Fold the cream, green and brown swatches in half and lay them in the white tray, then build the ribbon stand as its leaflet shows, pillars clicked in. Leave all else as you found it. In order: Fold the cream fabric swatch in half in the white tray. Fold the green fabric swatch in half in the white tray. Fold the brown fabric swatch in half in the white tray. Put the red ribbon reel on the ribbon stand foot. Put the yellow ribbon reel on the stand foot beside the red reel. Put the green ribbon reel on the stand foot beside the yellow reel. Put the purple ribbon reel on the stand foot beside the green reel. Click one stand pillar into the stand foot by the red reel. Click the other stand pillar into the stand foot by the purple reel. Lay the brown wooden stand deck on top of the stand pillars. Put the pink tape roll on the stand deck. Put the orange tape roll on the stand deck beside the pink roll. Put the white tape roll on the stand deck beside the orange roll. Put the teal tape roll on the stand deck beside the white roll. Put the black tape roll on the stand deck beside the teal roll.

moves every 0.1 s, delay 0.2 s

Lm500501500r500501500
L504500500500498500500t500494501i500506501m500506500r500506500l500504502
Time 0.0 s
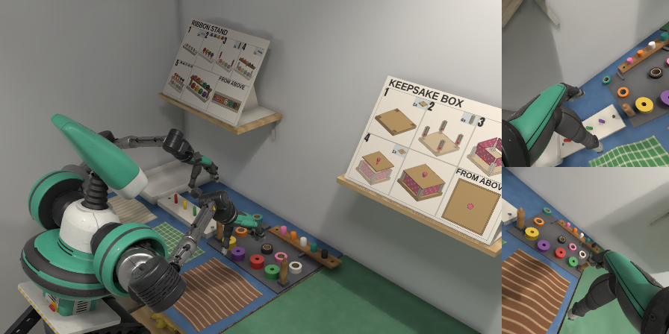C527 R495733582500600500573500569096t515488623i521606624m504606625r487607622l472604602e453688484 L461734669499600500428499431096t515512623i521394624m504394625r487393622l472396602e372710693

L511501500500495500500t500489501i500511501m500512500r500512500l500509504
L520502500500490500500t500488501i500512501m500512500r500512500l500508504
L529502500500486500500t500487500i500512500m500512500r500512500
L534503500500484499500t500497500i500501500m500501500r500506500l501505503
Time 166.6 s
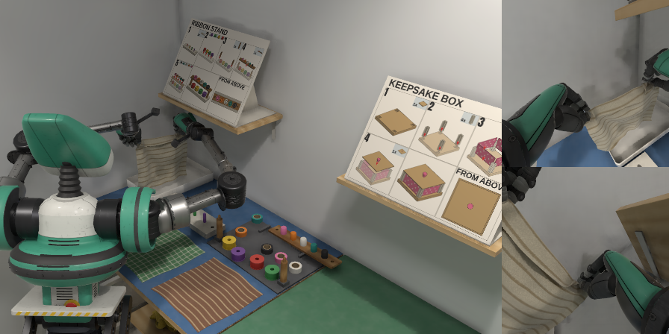C527 R431721757476569568448432552000t514542624i522548625m504551625r488547622l473549609e487719636 L398719724516591538554524419000t516453621i518442626m504450624r488452622l473450610e322695664

R521501510 L519500512501499500500e524497494
R521501510501501500500 L518501512e526500495
R520501510 L517501511
R517500509501501499500 L515500509500500500500
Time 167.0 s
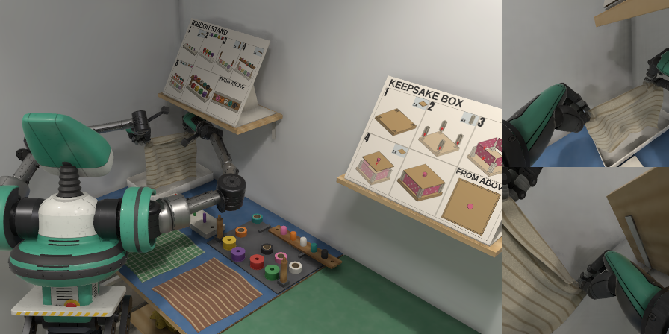C527 R440721761477569569448431551000t514542624i522548625m504551625r488547622l473549609e485722637 L405720729515591538555524420000t516453621i518442626m504450624r488452622l473450610e332694662

R512499506 L511500507
R506499503 L505500503
hold
hold
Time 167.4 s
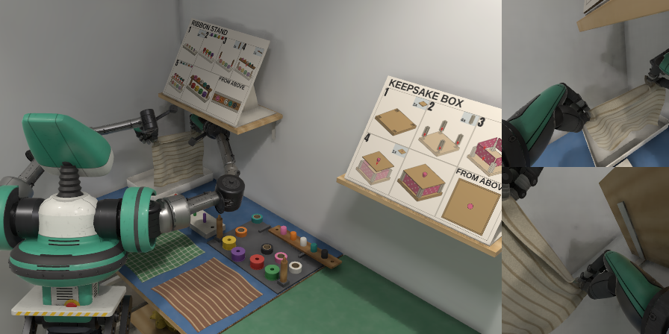C527 R445722764478568569448431551000t514542624i522548625m504551625r488547622l473549609e484724639 L410720732515592537555524420000t516453621i518442626m504450624r488452622l473450610e339695660

hold
hold
hold
hold
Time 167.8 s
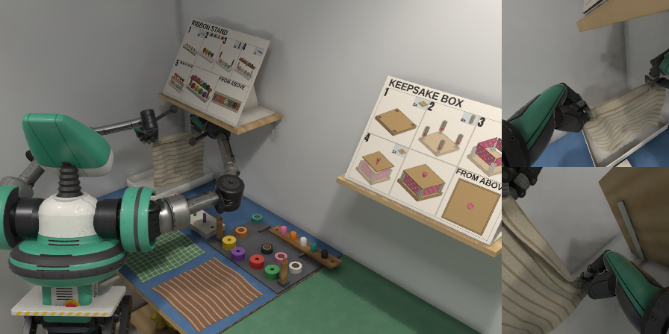C527 R445722764478568569448431551000t514542624i522548625m504551625r488547622l473549609e484724639 L410720732515591538555524420000t516453621i518442626m504450624r488452622l473450610e339695660

R500499500 L500499500
hold
hold
hold
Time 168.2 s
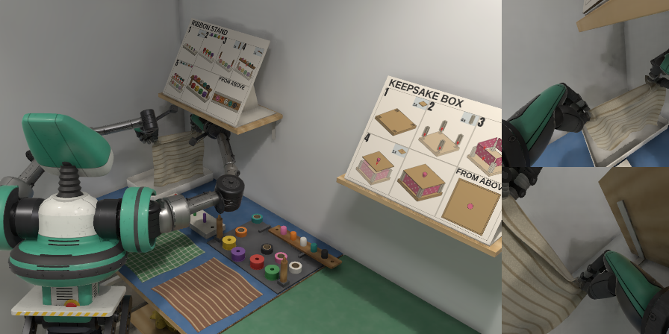C527 R445722764478568569448431551000t514542624i522548625m504551625r488547622l473549609e484724639 L410720732515591538555524420000t516453621i518442626m504450624r488452622l473450610e339695660

hold
hold
hold
hold
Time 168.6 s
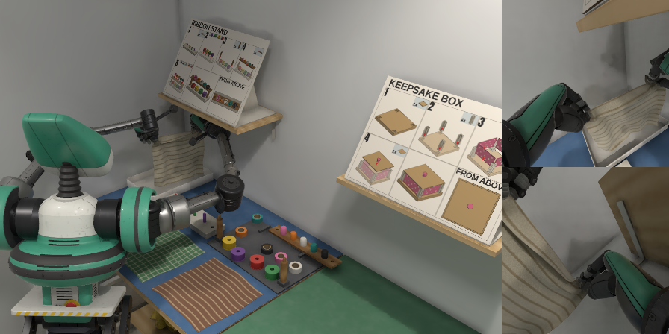C527 R445722764478568569448431551000t514542624i522548625m504551625r488547622l473549609e484724639 L410720732515591538555524420000t516453621i518442626m504450624r488452622l473450610e339695660

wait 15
R500502500 L500503499
R500506500499500500500 L500507500500500501500
R500511500498500499500 L500512500
R500514500498500499500 L500514500500500501500
R500515500498500499500 L500516500
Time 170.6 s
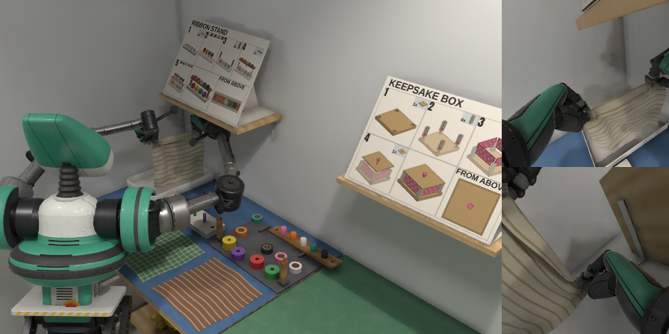C527 R445723764478569569448432551000t514542624i522548625m504551625r488547622l473549609e484724639 L410722732514592538555524420000t516453621i518442626m504450624r488452622l473450610e339696661

R500514500498500500500 L500515500499500501500
R498513502498500499500e499499501 L498514502
R495511505498500499500 L495512505499500501500
R492508508498500499500 L492510508500500501500
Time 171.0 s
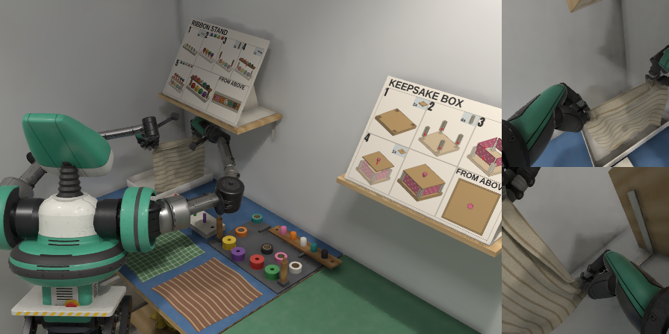C527 R445729764478571567447434553000t514542624i522548625m504551625r488547622l473549609e484725639 L410728732513592537555524420000t516453621i518442626m504450624r488452622l473450610e339699662

R490507510497500499500 L491508510499500502500
R490507510 L491507510
R491507510498500500500 L491507510500499502500
R492510509498500500500 L491509509e496510504
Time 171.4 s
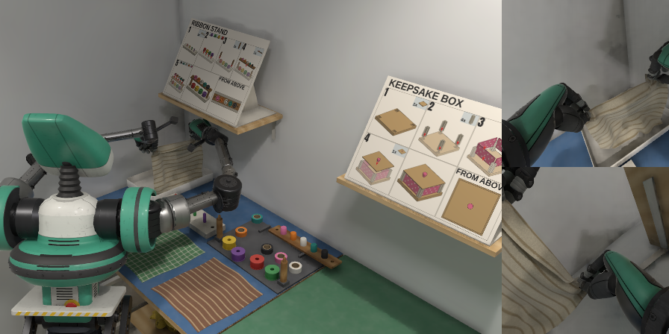C527 R442733768480574564446437556000t514542624i522548625m504551625r488547622l473549609e481725643 L407733736511593536554525420000t516453621i518442626m504450624r488452622l473450610e337701663

R491510509497500500500 L491510509500500501500
R492512509497501499500 L491511509499500501500
R492511509498501499500 L492511509500500502500
R492511508498501499500 L493511508500500502500
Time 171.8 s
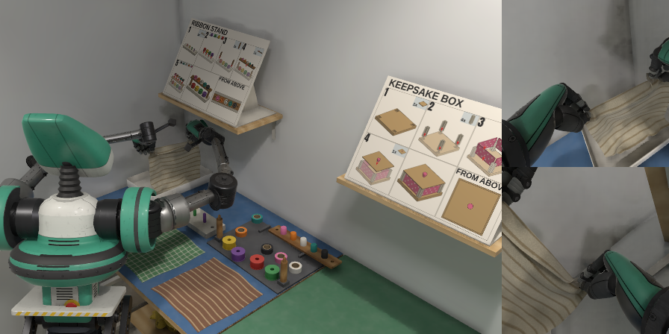C527 R439737772480576562446439558000t514542624i522548625m504551625r488547622l473549609e477726647 L403736740509593536554525420000t516453621i518442626m504450624r488452622l473450610e336705664

R492511508498501500500 L492511508
R492511508498501500500 L492511509500499501500
R492512508498500500500 L491512509500499502500e499514503
R492511509498500499500 L492511508500500502500
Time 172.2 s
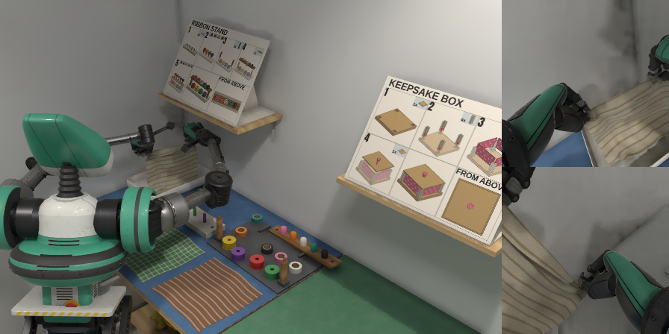C527 R436742775481578560446441560000t514542624i522548625m504551625r488547622l473549609e473727651 L400741743507593535554526420000t516453621i518442626m504450624r488452622l473450610e335707665

R492511509498501499500 L492512508500500502500
R492511508498501500500 L492511508500500502500
R493511508498501500500 L492512508
R492512508498500500500 L492511508500500501500
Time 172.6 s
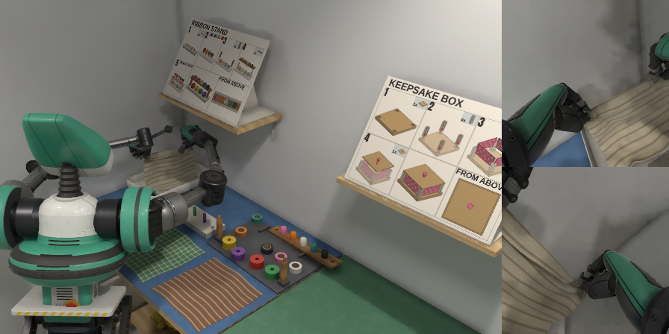C527 R432747779482580557446443562000t514542624i522548625m504551625r488547622l473549609e468728655 L397746747504594535553527420000t516453621i518442626m504450624r488452622l473450610e334711666

R492512508498501499500 L492512508500501502500
R492512508498501499500 L493512508
R493511508 L493511508500500502500
R494509507499500500500 L494509506e501510501
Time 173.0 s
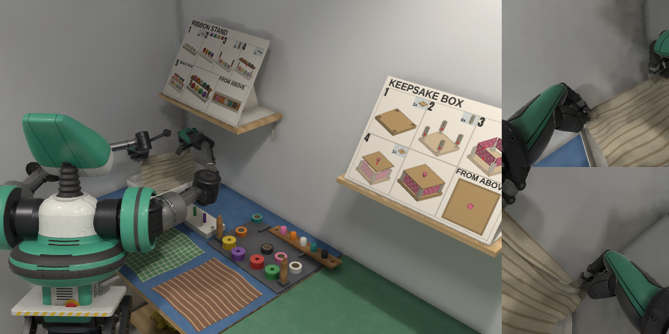C527 R429752782483582555446446564000t514542624i522548625m504551625r488547622l473549609e462729658 L394751750502594535552528420000t516453621i518442626m504450624r488452622l473450610e333714667

R495507505499500500500 L496507504500500501500e500510501
R497503502 L497503502
R499501500
L500499500
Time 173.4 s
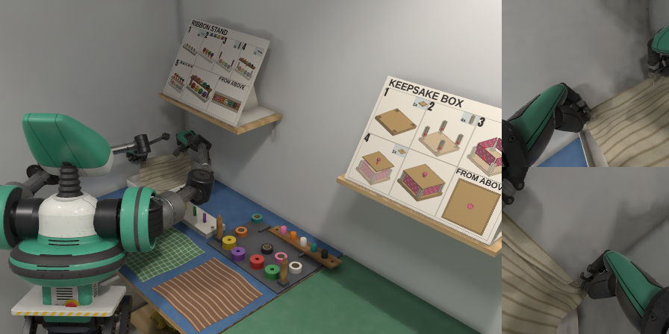C527 R427756784482583553446447565000t514542624i522548625m504551625r488547622l473549609e457730661 L392755753501594534552529419000t516453621i518442626m504450624r488452622l473450610e333717667

hold
hold
hold
hold
